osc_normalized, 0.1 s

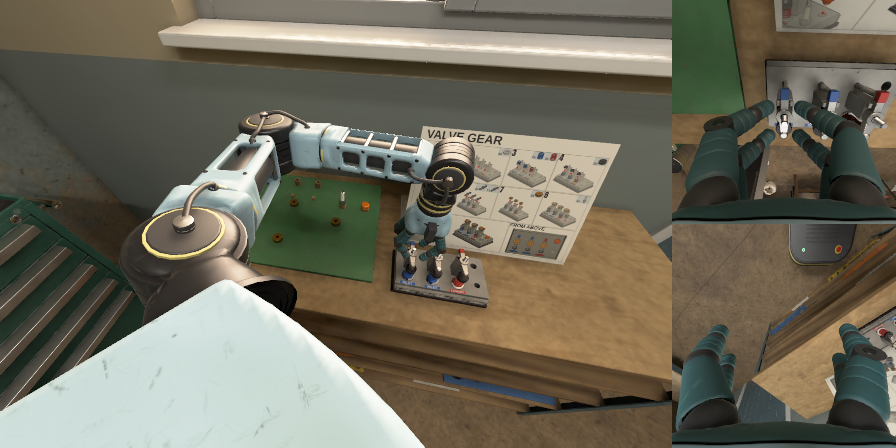R 376 -263 304, 0 0 -100, 0 100 0, 112, tips 19 -66 131, 19 66 131, -19 66 131, -19 -66 131. L 432 189 112, 0 0 -100, 66 -76 0, 20, tips 19 18 131, 19 -18 131, -19 -18 131, -19 18 131. Base. Head 51 50. Camera 102 60 566, 40 50 -77, 78 -63 0

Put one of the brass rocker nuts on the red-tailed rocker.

[0.000, 0.000, 0.000, 0.000, 0.000, 0.000, -1.00, 0.000, 0.000, 0.000, 0.000, 0.000, 0.000, 0.000, 0.000, 0.000, 0.000, 0.000, 0.000, 0.000, 0.000, 0.000, 0.000, 0.000, 0.000, 0.65, 0.000, 0.000, 0.000, 0.000, 0.000, 0.000, 0.000, 0.000, 0.000, 0.000, 0.000, 0.000, 0.000, 0.000, 0.000, 0.000, 0.000]
